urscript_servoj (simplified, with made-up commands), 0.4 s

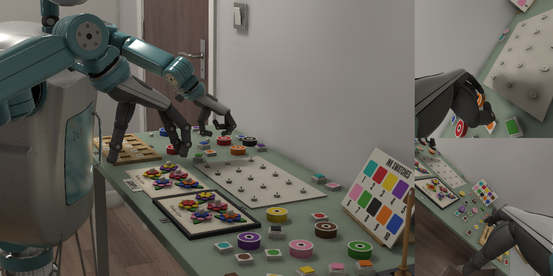R joints 110 98 -70 136 -76 75 -168, 361 -324 263, 0 0 -100, 86 50 0, 96, tips 15 -12 123, 21 106 124, 4 106 125. L joints 81 103 -90 128 48 -46 51, 406 466 72, 2 8 -100, -99 -14 -3, 13, tips 17 -27 107, 17 -66 108, 7 -43 74. Torso joints 242. Base. Camera 562 -1302 564, -10 96 -27, 99 10 0
right: servoj([1.9281, 1.7022, -1.2183, 2.3748, -1.3242, 1.3066, -2.9360])
right: rq_move(0)
right: set_thumb([0.015, -0.012, 0.123])
right: set_index([0.021, 0.106, 0.124])
right: set_middle([0.004, 0.106, 0.125])
left: servoj([1.4176, 1.7991, -1.5716, 2.2268, 0.8397, -0.7996, 0.8846])
left: rq_move(221)
left: set_thumb([0.017, -0.027, 0.107])
left: set_index([0.017, -0.066, 0.108])
left: set_middle([0.007, -0.043, 0.074])
set_torso([0.242])
set_base([0.000, 0.000, 0.0000])

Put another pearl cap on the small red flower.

right: servoj([1.9269, 1.7015, -1.2196, 2.3751, -1.3263, 1.3056, -2.9354])
left: servoj([1.3914, 1.9032, -1.5722, 2.0051, 1.0550, -0.6586, 0.6946])
left: rq_move(222)
left: set_thumb([0.017, -0.026, 0.107])
